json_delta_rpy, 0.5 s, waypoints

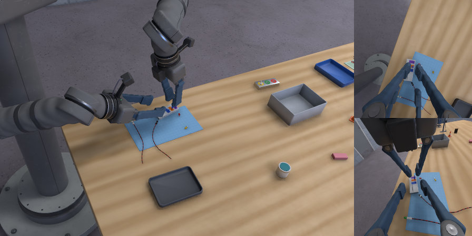R 503 99 58, 28 85 -46, 95 -31 0, 44. L 530 164 57, 7 22 -97, 95 -30 0, 14. Camera 877 -471 683, -33 64 -70, 84 53 9

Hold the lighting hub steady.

{"right": {"position": {"x": 8.0, "y": 31.4, "z": -35.7}, "rotation": {"roll": 0.0, "pitch": 0.0, "yaw": 0.5}}, "left": {"position": {"x": 1.5, "y": 3.8, "z": 1.5}, "rotation": {"roll": 1.5, "pitch": -0.6, "yaw": -0.1}}}
